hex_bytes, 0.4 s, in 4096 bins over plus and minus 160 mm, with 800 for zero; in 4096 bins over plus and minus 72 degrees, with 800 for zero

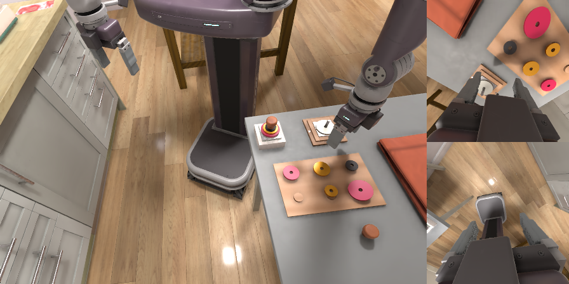R -300 373 530, 0 100 0, -91 0 41, 94. L 304 530 363, 0 100 0, -81 0 -58, 73. Base. Camera 605, -8 82 56, 100 10 0

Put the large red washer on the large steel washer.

800800800800800800000AA697180380580763B39F800800800
